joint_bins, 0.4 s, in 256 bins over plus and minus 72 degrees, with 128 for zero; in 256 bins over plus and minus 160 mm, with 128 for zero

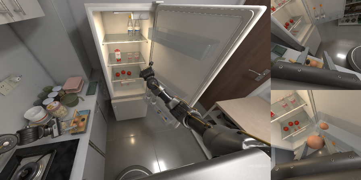R joints 47 13 -37 86 20 -87 32, 744 -235 514, 71 -25 -66, -36 -93 -3, 53. L joints 24 69 -50 100 -25 13 15, 502 352 370, 49 -67 -56, -85 -21 -49, 47. Torso joints 924. Base. Camera 130 -15 975, 70 -14 -70, -19 -98 0

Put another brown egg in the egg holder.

105 127 124 150 119 152 121 117 112 115 123 153 162 100 103 108 128 128 128 128
